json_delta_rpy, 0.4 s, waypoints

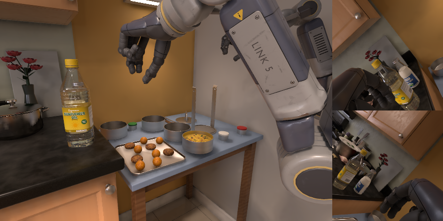R 445 -94 424, 41 30 -86, 70 50 51, 25, tips 15 27 124, 23 66 125, 6 67 125, -10 40 66, -21 39 59. L 471 260 377, 47 -1 -88, -88 3 -47, 25, tips 15 -27 124, 24 -67 125, 6 -67 125, -10 -40 66, -22 -39 60. Base. Camera 140 515 403, 68 -68 -26, -71 -71 0

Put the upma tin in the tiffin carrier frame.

{"right": {"position": {"x": 0.1, "y": -0.3, "z": 0.1}, "rotation": {"roll": 0.1, "pitch": 0.0, "yaw": 0.0}, "thumb": {"thumb_x": 0.1, "thumb_y": -0.3, "thumb_z": 0.1}, "index": {"index_x": 0.2, "index_y": -0.2, "index_z": -0.1}, "middle": {"middle_x": 0.0, "middle_y": 0.5, "middle_z": 0.6}, "ring": {"ring_x": -0.1, "ring_y": 0.2, "ring_z": 0.6}, "little": {"little_x": -0.1, "little_y": 0.2, "little_z": 0.1}}, "left": {"position": {"x": 0.1, "y": -0.3, "z": 0.2}, "rotation": {"roll": 0.1, "pitch": 0.0, "yaw": 0.0}, "thumb": {"thumb_x": -0.1, "thumb_y": -0.5, "thumb_z": 0.0}, "middle": {"middle_x": 0.0, "middle_y": 0.7, "middle_z": -0.1}, "ring": {"ring_x": -0.3, "ring_y": -0.1, "ring_z": -0.5}, "little": {"little_x": 0.7, "little_y": 0.0, "little_z": 0.0}}, "base": {"forward": 91.1, "left": -17.6, "turn_left": -7.5}}
